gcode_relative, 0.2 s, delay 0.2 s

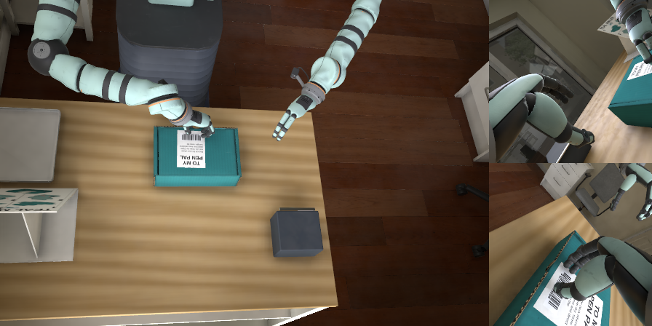R 460 69 89, 1 -1 -100, 1 100 -1, 26, tips 13 20 105, 18 59 105, 3 59 105. L 495 285 171, 45 -36 -82, -64 51 -58, 60, tips 13 -3 105, 18 -75 105, 3 -76 106. Base. Camera 1066 -64 1221, -40 21 -89, 7 98 19

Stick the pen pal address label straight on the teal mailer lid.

T1 G91 G1 X0.2 Y-0.1 Z2.1 A0.0 B0.0 C0.0 S26.4
T2 G91 G1 X0.0 Y0.0 Z0.0 A0.0 B0.0 C0.0 S59.6
